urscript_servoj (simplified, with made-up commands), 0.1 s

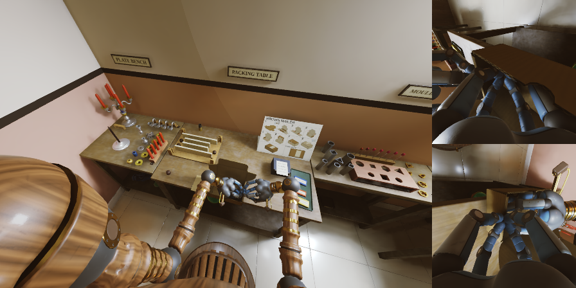R joints -38 -3 41 100 47 -99 -46, 518 -75 861, -2 71 -71, 64 55 54, 9, tips 0 -15 177, 12 0 175, 0 13 176, -9 -1 173. L joints 36 -7 -42 96 40 -80 -41, 525 -36 807, 12 -70 -70, -70 45 -56, 10, tips 0 15 179, 14 0 179, 0 -15 179, -15 0 179. Torso joints 513. Base. Camera 110 19 1755, 64 16 -75, 24 -97 0
right: servoj([-0.6624, -0.0437, 0.7108, 1.7524, 0.8231, -1.7202, -0.8065])
right: rq_move(244)
right: set_thumb([0.000, -0.015, 0.177])
right: set_index([0.012, 0.000, 0.175])
right: set_middle([0.000, 0.013, 0.176])
right: set_ring([-0.009, -0.001, 0.173])
left: servoj([0.6282, -0.1181, -0.7328, 1.6748, 0.6895, -1.3910, -0.7118])
left: rq_move(242)
left: set_thumb([0.000, 0.015, 0.179])
left: set_index([0.014, 0.000, 0.179])
left: set_middle([0.000, -0.015, 0.179])
left: set_ring([-0.015, 0.000, 0.179])
set_torso([0.513])
set_base([0.000, 0.000, 0.0000])

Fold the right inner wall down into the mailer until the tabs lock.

right: servoj([-0.6605, -0.0327, 0.7141, 1.7395, 0.8163, -1.7360, -0.8254])
right: rq_move(242)
right: set_thumb([0.000, -0.016, 0.178])
right: set_index([0.014, 0.000, 0.176])
right: set_middle([0.000, 0.014, 0.177])
right: set_ring([-0.015, 0.000, 0.177])
left: servoj([0.6473, -0.1330, -0.7509, 1.6798, 0.6765, -1.3778, -0.7009])
left: rq_move(237)
left: set_thumb([0.000, 0.019, 0.181])
left: set_index([0.021, -0.003, 0.182])
left: set_ring([-0.014, 0.000, 0.179])
set_base([0.000, 0.000, -0.0005])
